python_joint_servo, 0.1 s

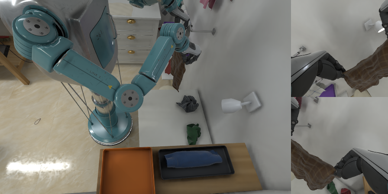R joints 59 14 -59 99 30 -83 54, 505 18 556, 5 16 -99, 97 23 9, 0, tips 15 39 125, 21 48 125, 5 46 125. L joints 36 40 -33 127 26 -98 61, 457 217 557, 12 -11 -99, -97 -24 -9, 0, tips 13 -42 125, 23 -48 125, 5 -50 125. Torso joints 580. Base. Camera 357 -536 1079, -2 51 -86, 98 17 8
right.servo_j([1.027, 0.236, -1.029, 1.725, 0.523, -1.452, 0.951])
right.gripper.move(0.000)
right.move_thumb(0.015, 0.039, 0.125)
right.move_index(0.021, 0.048, 0.125)
right.move_middle(0.005, 0.046, 0.125)
left.servo_j([0.625, 0.692, -0.571, 2.222, 0.446, -1.714, 1.062])
left.gripper.move(0.000)
left.move_thumb(0.013, -0.042, 0.125)
left.move_index(0.023, -0.048, 0.125)
left.move_middle(0.005, -0.050, 0.125)
torso.move(0.580)
base.move(0.000, 0.000, 0.000)

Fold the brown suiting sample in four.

right.move_thumb(0.017, 0.058, 0.118)
right.move_index(0.019, 0.036, 0.120)
right.move_middle(0.005, 0.040, 0.122)
left.move_thumb(0.017, -0.061, 0.118)
left.move_index(0.019, -0.036, 0.120)
left.move_middle(0.005, -0.044, 0.122)
